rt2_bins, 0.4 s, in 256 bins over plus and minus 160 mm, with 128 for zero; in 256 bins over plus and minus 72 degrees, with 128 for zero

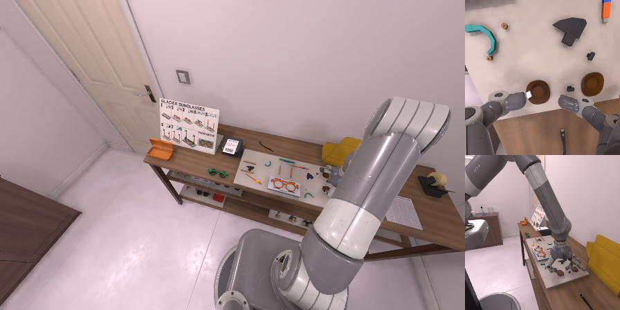R 554 -218 46, 8 -1 -100, 98 -19 9, 47, tips 0 -36 158, 30 124 157, 0 34 160, -30 122 159. Base. Camera 11 178 870, 58 18 -80, 30 -96 0

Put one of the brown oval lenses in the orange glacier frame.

0 126 127 121 128 128 127 176 128 128 128 128 128 128 128 128 128 128 128 128 128 128 128
